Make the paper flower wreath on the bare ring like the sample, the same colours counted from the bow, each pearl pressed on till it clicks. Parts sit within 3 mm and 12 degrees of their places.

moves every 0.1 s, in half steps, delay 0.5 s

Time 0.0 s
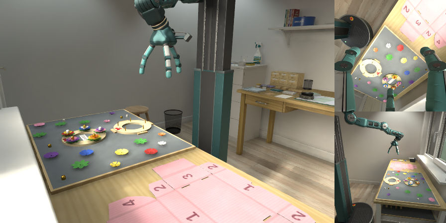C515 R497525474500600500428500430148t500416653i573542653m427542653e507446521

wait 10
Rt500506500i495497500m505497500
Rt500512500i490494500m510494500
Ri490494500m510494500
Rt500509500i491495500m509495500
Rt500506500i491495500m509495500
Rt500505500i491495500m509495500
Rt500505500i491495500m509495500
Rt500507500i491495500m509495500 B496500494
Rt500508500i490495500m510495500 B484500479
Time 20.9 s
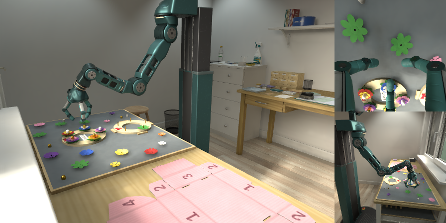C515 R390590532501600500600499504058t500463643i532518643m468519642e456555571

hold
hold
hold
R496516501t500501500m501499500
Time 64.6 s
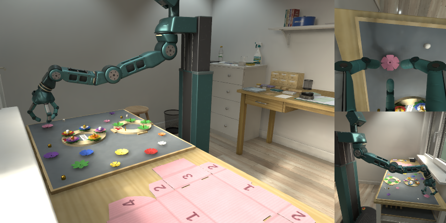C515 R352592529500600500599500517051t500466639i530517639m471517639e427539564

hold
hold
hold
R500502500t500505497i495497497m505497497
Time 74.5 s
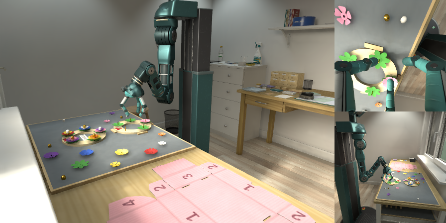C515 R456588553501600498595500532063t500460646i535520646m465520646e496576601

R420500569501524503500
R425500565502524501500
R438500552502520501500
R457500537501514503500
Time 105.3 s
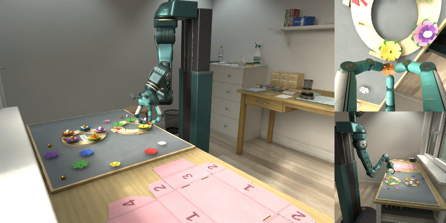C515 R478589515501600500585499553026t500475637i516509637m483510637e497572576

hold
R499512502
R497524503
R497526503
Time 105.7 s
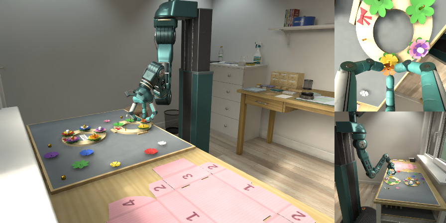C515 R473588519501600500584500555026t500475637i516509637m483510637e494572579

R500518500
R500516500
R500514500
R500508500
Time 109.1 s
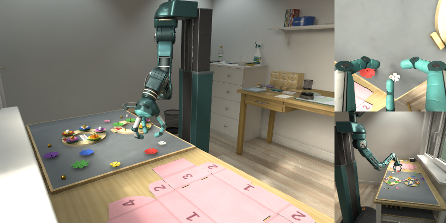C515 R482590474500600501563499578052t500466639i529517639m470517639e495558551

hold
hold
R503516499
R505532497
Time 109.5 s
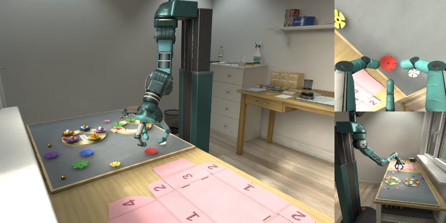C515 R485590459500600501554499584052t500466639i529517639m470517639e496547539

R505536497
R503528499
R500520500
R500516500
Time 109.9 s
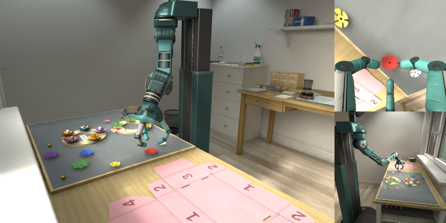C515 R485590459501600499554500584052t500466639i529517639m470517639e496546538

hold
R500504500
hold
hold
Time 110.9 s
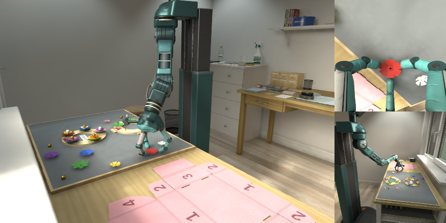C515 R486599458501600500554500584052t500466639i529517639m470517639e496547539

hold
R499496502
R498484506
R493472510500504500500
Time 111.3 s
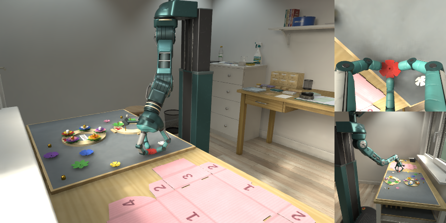C515 R485599458500600500554500584041t500470637i525514638m476514638e496547538

R480464531500510500500
R464460556500518500500t500501499i498499499
R451472577500524500500
R443486589500528500500m502499500
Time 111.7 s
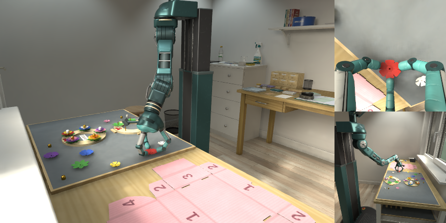C515 R485599458500600500554500584042t500468638i525514637m476514636e496547539

R439496594502530501500
R439498594502530501500
R439498594502530501500m502499499
R439498596502530501500
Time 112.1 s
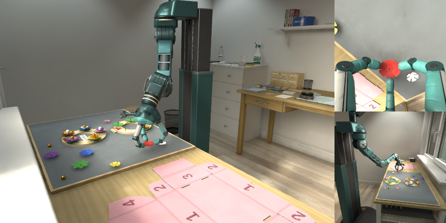C515 R481592464500600500560500580042t500468638i525514637m476514636e495551543

R439498594503530499500
R439498594503530499500
R440498592502530501500
R440498592502530501500
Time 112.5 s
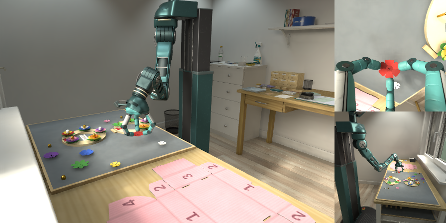C515 R469590483500600499575501566042t500468637i524514636m476514637e491560554

R440498592502530501500
R443496589502528501500
R452494573502524501500
R465494552502518501500
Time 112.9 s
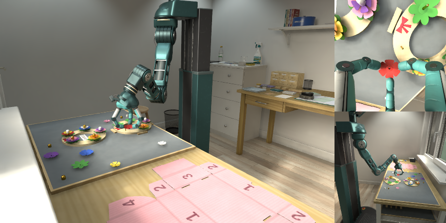C515 R457589503501600499588500548042t500468637i524514636m476514637e487567566

R483496528
hold
hold
hold
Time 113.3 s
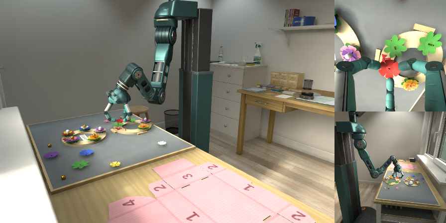C515 R444588522500600499596500529042t500468637i524514636m476514637e484570575

hold
R500512500
R502522501
R504524501
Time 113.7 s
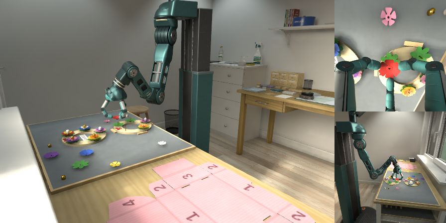C515 R440588530500600500598500521042t500468637i524514636m476514637e483571578

R502518501
R500520500
R500524500
R500516500
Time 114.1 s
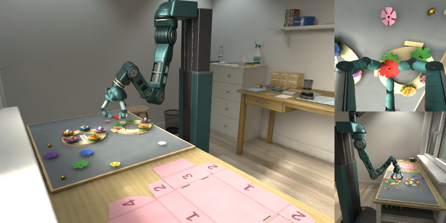C515 R440588529500600500598500521042t500468637i524514636m476514637e483571578

hold
R500500500
hold
Ri499499500
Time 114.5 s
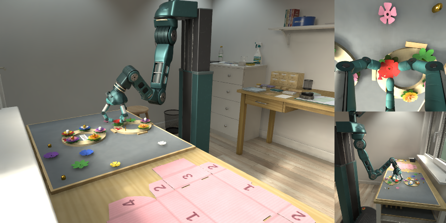C515 R440593529500600500598500521042t500468637i524514636m476514637e485572581

Ri499500500m501500500
Rt500499501i501500500m499500500
Ri501501500m499501500
Rt500497504i502501500m498501500
Ri503502500m497502500
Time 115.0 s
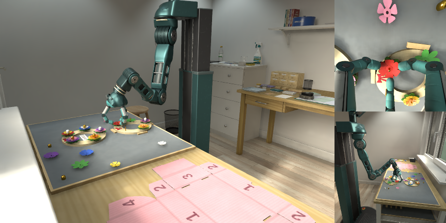C515 R440595529500600500598500521042t500468637i524514636m476514637e485572582

Rt500498503i504502502m496502501
Rt500499500m496502502
Rt500501498
hold
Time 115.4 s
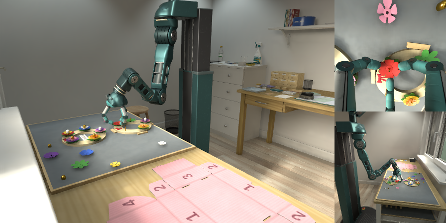C515 R440595529500600500598500521043t500467638i525514637m475514637e485572582

hold
R496496499
R493492496
R485482489499498502500
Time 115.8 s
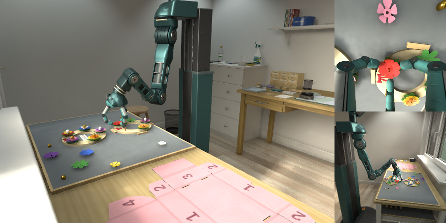C515 R440595529500600500598500521050t500465641i529516638m472516638e485572582

R476472478499496502500
R455472455496492505500
R437480434496488507500
R424486422495486509500
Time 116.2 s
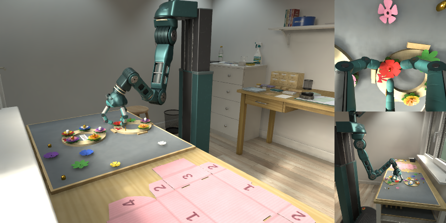C515 R440595529500600500598500521050t500466639i529517638m471517639e485572581

R421486419495486511500
R419480418495486511500
R421476419495486511500
R421474419495486511500
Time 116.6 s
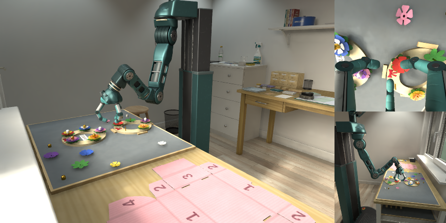C515 R433590522498600498597503525050t500466639i529517638m471517639e481570576

R421474419493486510500
R421472419492486512500
R421472419494486513500
R421472419496486513500
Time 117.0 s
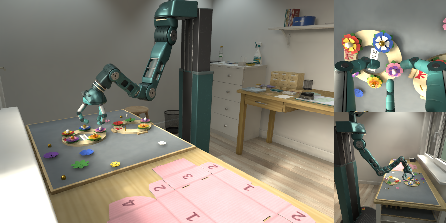C515 R416586506492600495593509535050t500466639i529517638m471517639e471562564

R422472421495486511500
R437478434495488509500
R454484452496492507500
R476492476498496506500
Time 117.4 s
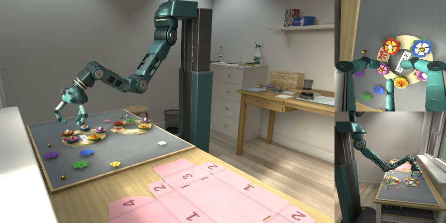C515 R399581489485598491588517543050t500466639i529517638m471517639e461550553

R492496491
hold
hold
R500502500
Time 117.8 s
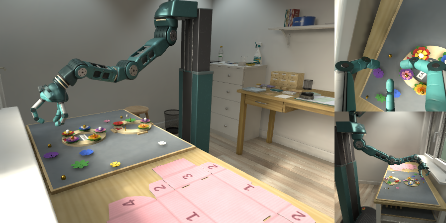C515 R385576474480597488583524551050t500466639i529517638m471517639e452531543

R500510500e501512503
R500526500e499528502
R500542500e499544502
R498552499e499550502
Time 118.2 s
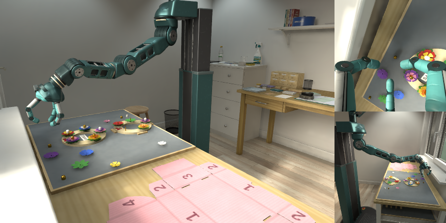C515 R383575472478597487582525551050t500466639i529517638m471517639e450525541

R498552499e499550502
R500546500e499548502
R500530500e499538502
R500514500e501518503
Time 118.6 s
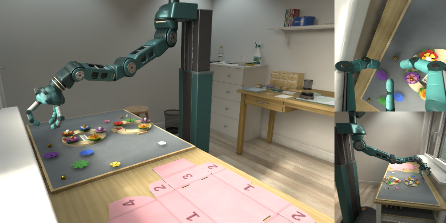C515 R383579472478597487582525551050t500466639i529517638m471517639e450527541

Re501502503
hold
hold
hold
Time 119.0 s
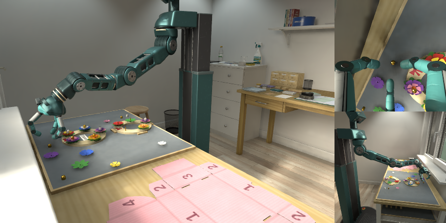C515 R383589472478597487582525551050t500466639i529517638m471517639e450538541

R500492500t500501499i499500500m501500500
R501484498498500499500t500502498i498499499m502499499
R499486497t500502498i499499498m502499498
Rt500501499i499499499m502499499
R500498500
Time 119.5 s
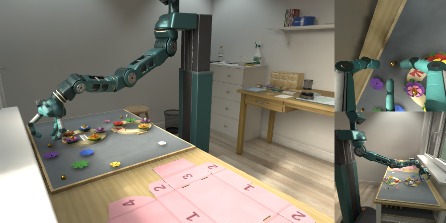C515 R383590472478597487582526551050t500466639i529517638m471517639e450540541

hold
hold
R500502500t500499501m501499499
R500508500t500500501i499499499m502499498
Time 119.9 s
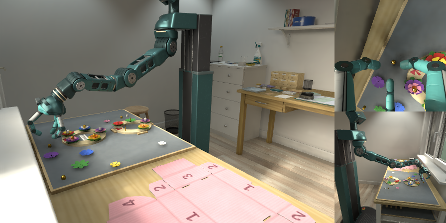C515 R383588471478597486582526551047t500468637i528516638m472516638e450540541

R500514500e500514500
R500514500t500501499e500518500
Rm499501501
Rt500501499
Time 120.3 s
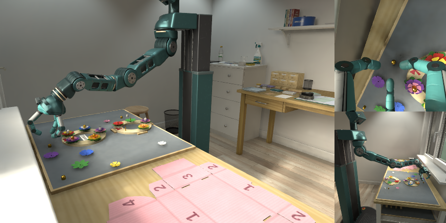C515 R383588471478597486582526551046t500468637i527516637m473516637e450540541

R500500500t500501499
hold
hold
hold
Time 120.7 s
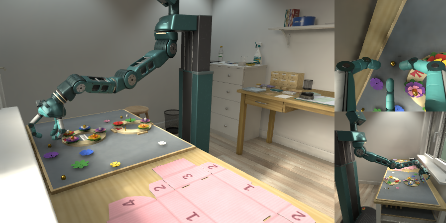C515 R383590471479597486582526551044t500468638i526515636m475515636e450542541

R497498501502498501500
hold
hold
R502502501
hold
